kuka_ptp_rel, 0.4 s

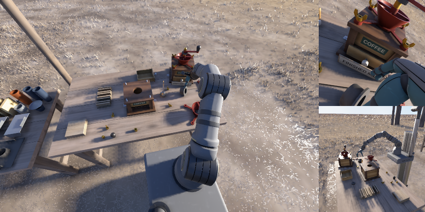R joints 26 49 5 74 12 28 0, 617 -178 898, -1 28 -96, 88 -45 -14, 78, tips 13 -6 105, 18 85 106, 3 84 105. Torso joints 564. Base. Head -11 54. Camera 11 144 1526, 57 -12 -81, -20 -98 0

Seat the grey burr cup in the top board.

PTP_REL {A1 -5.32, A2 4.41, A3 -7.01, A4 -1.54, A5 1.35, A6 -2.49, A7 13.21}
